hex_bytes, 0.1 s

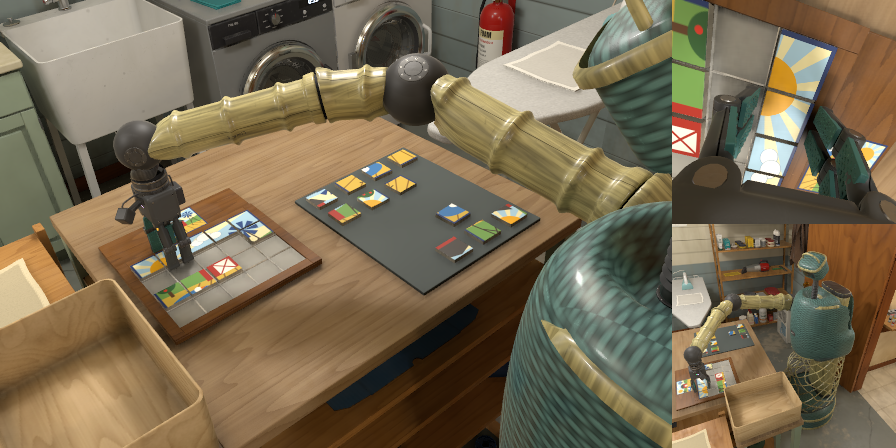R -384 760 981, 0 100 0, -62 0 79, 62. Base. Camera 794, -5 59 80, 100 8 0

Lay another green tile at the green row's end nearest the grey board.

8037F77EC800800800730800800800
